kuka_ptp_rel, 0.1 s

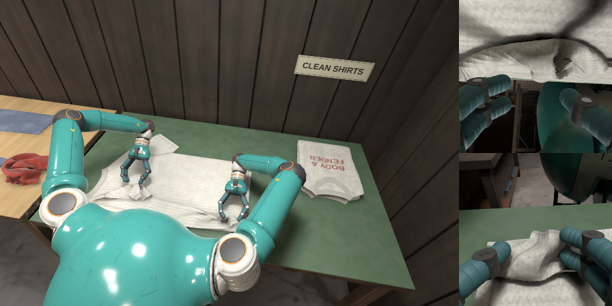R joints 114 49 -108 83 148 -108 -47, 345 -169 842, -92 -10 -37, -11 99 0, 44, tips 0 -31 145, 12 30 147, -12 30 147. L joints 124 67 -119 86 -35 102 -55, 381 270 863, -82 -9 -57, 11 -99 0, 44, tips 0 31 145, 12 -30 146, -12 -30 147. Torso joints 375. Base. Camera -145 -250 1652, 71 16 -69, 26 -96 5

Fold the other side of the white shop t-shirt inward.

R: PTP_REL {A1 0.06, A2 -0.23, A3 0.21, A4 -0.88, A5 -0.21, A6 -0.43, A7 -0.26}
R: GRIP(43.9)
L: PTP_REL {A1 0.02, A2 -0.28, A3 0.20, A4 -0.84, A5 -0.13, A6 0.32, A7 -0.19}
L: GRIP(43.9)
